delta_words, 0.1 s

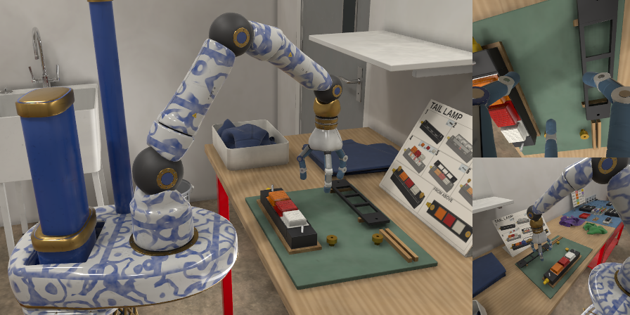R 221 573 1297, -2 100 -1, 87 1 -49, 99, tips 0 -58 147, 50 29 147, -50 29 147. Base. Camera 676, -1 36 93, 100 3 0

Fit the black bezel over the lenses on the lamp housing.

R right 54 down 2 away 8 tipaway 1 ccw 24 open 1t500500500i500500500m499500500 B500500500
